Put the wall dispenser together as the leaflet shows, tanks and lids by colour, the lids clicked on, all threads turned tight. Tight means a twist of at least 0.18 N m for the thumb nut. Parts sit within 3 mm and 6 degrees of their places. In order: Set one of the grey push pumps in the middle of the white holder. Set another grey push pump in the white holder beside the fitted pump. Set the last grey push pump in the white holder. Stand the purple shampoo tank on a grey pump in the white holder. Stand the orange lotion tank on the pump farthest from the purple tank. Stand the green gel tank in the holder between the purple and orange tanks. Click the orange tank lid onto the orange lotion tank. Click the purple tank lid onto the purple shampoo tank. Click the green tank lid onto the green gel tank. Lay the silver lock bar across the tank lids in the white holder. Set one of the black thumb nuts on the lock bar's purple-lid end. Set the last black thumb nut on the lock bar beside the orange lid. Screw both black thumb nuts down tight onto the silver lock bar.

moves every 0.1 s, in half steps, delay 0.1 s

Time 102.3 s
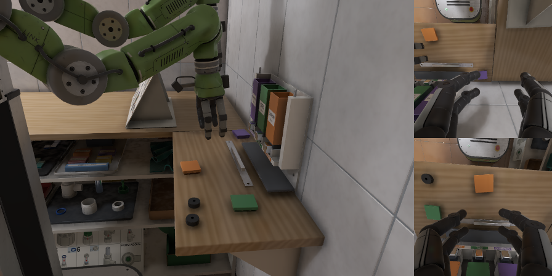C524 R499572425511599502478501598057t518463646i518536646m482537646r482464646e435526375 L503536485511599502488500599072t518575646i518487647m482487647r482570647e430508466

R435580489502496500500
R453562492
R473544494
R488524496
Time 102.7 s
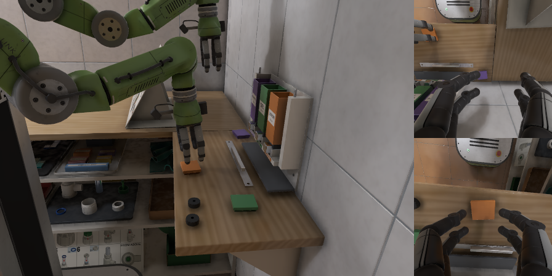C524 R489585424511599503476500597057t518463646i518536646m482537646r482464646e428530370 L503536485511599502488500599072t518575646i518487647m482487647r482570647e430508466

hold
R498498500
hold
hold
hold
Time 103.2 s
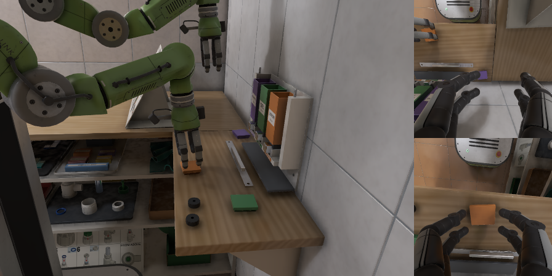C524 R489587424510599503476500597057t518463646i518536646m482537646r482464646e426531369 L503536485511599502488500599072t518575646i518487647m482487647r482570647e430508466

Rt500494500i500506500m500506500r500494500
hold
hold
hold
hold
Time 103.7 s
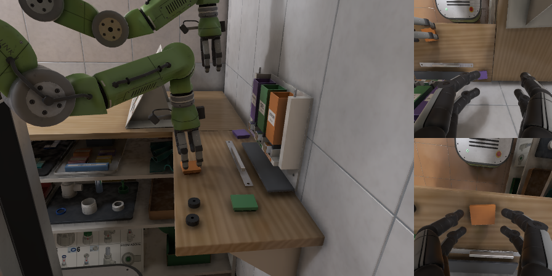C524 R489587424510599503476500597068t518458646i518542646m482542646r482458646e426531369 L503536485511599502488500599072t518575646i518487647m482487647r482570647e430508466

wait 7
R498500500
hold
hold
hold
R500516500500498500500
R500532500
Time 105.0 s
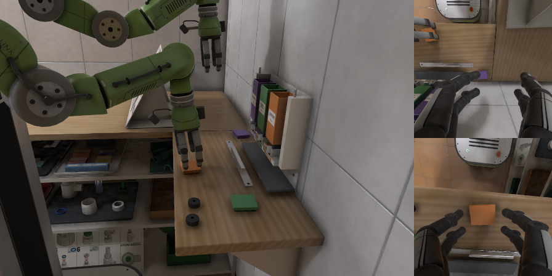C524 R489587424510599503476500597068t518458646i518542646m482542646r482458646e426531369 L503536485511599502488500599072t518575646i518487647m482487647r482570647e430508466

R500534498
R498524498500500500500
R498512498
hold
